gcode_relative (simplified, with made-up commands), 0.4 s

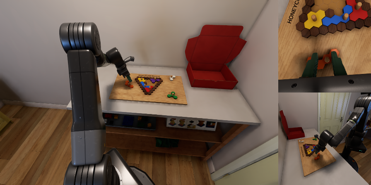R 480 -482 77, -14 -35 -93, -93 38 0, 28. Camera -108 -55 656, 53 -47 -71, -66 -75 0

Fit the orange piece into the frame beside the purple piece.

G91 G1 X2.6 Y16.1 Z-6.9 A-0.3 B0.0 C-1.5 S27.9
